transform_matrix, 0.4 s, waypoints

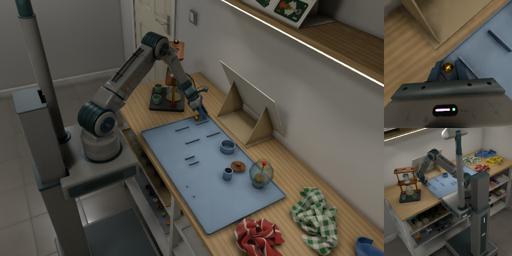R 667 137 28, 45 -35 -82, -61 -79 0, 35. Base. Camera -140 -964 1024, 43 65 -63, 86 -51 7
matrix: 0.653 -0.611 0.448 0.667 -0.504 -0.792 -0.345 0.137 0.566 0.000 -0.825 0.028; gripper: 0.035
base: 0.000 0.000 0.000

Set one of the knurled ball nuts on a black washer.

matrix: 0.653 -0.610 0.448 0.667 -0.504 -0.792 -0.345 0.138 0.565 -0.001 -0.825 0.029; gripper: 0.023
